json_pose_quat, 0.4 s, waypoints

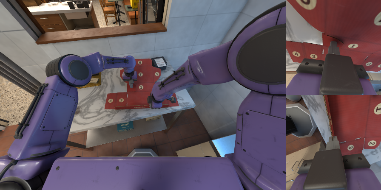R 421 -59 66, 17 15 -97, 98 5 18, 3. L 609 88 44, -1 0 -100, 6 -100 0, 0. Base. Head 0 55. Camera 122 -1 612, 57 0 -82, 0 -100 0
{"right": {"position": [0.421, -0.059, 0.066], "rotation": [0.012, 0.679, 0.725, 0.115], "gripper": 0.003}, "left": {"position": [0.609, 0.088, 0.044], "rotation": [0.002, 1.000, 0.030, -0.004], "gripper": 0.000}, "base": [0.000, 0.000, 0.000], "head": [-0.001, 0.961]}

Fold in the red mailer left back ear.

{"right": {"position": [0.421, -0.058, 0.064], "rotation": [0.009, 0.675, 0.729, 0.113], "gripper": 0.000}, "left": {"position": [0.579, 0.098, 0.091], "rotation": [0.020, 0.998, -0.066, 0.002]}}
